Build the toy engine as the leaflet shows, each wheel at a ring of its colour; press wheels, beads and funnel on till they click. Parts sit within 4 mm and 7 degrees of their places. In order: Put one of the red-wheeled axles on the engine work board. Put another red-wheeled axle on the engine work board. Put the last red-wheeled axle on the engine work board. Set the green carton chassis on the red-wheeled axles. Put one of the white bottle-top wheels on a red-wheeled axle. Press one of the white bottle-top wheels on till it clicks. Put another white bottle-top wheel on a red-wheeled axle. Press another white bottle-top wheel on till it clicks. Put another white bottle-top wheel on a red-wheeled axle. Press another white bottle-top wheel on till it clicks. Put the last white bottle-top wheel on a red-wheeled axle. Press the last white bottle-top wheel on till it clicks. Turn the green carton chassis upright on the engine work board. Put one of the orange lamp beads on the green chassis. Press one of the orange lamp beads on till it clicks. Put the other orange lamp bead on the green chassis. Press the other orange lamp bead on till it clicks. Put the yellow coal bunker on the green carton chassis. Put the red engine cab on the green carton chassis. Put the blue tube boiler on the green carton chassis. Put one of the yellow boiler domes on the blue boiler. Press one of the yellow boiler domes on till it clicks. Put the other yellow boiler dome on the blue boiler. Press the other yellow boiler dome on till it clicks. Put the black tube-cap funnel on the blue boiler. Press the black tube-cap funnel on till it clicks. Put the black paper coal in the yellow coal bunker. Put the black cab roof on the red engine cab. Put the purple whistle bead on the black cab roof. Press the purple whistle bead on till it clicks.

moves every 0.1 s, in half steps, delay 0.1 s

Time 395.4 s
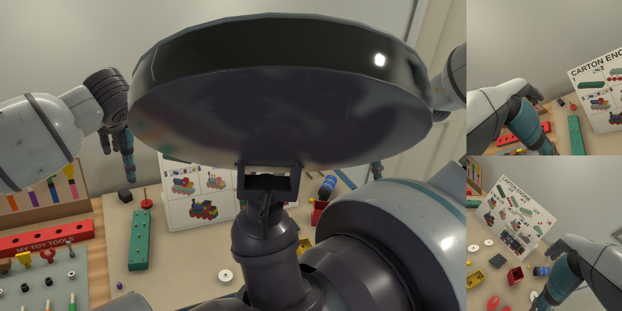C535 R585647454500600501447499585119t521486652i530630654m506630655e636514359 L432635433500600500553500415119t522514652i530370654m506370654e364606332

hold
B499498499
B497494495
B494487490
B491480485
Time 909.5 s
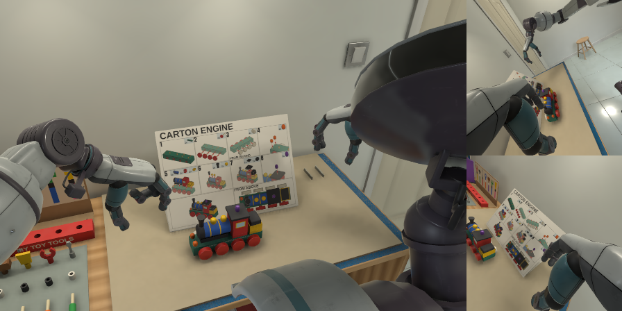C535 R573645466494600497434499575076t522510653i534606655m509606655e699615410 L452644396506600504418507443046t522488652i522397653m509446593e395608275

hold
hold
hold
hold
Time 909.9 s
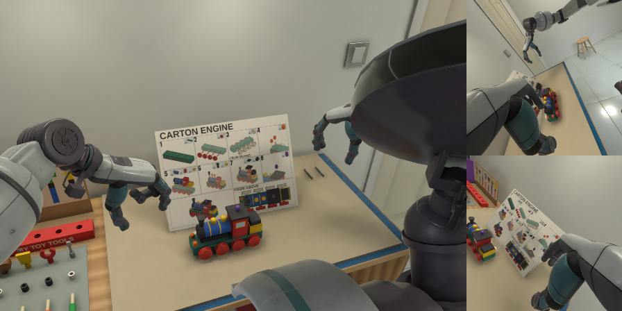C535 R573645466495600497434499575076t522510653i534606655m509606655e699615410 L452644396506600504418507443045t522488652i522397653m509446593e395608275

hold
hold
hold
hold
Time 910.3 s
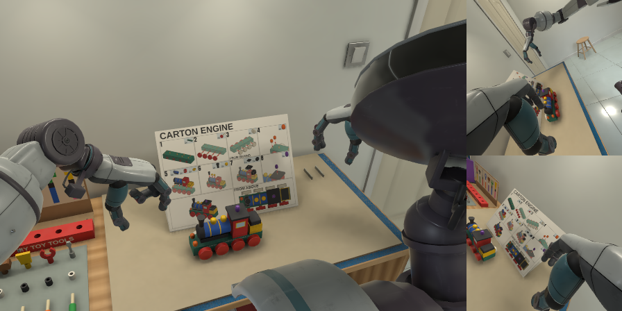C535 R573645466495600497434499575076t522510653i534606655m509606655e699615410 L452644396506600504418507443045t522488652i522397653m509446593e395608275

done
